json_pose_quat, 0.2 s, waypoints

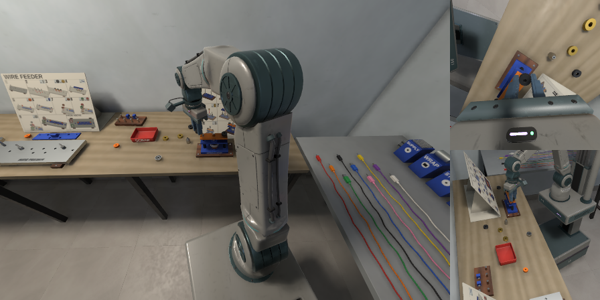R 523 64 135, 0 0 -100, 93 36 0, 24. Camera -2 123 556, 64 -23 -73, -33 -94 0
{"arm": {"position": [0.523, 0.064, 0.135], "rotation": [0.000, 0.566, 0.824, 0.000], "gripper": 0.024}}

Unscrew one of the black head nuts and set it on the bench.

{"arm": {"position": [0.527, 0.077, 0.123], "rotation": [0.000, 0.731, 0.682, 0.000], "gripper": 0.000}}
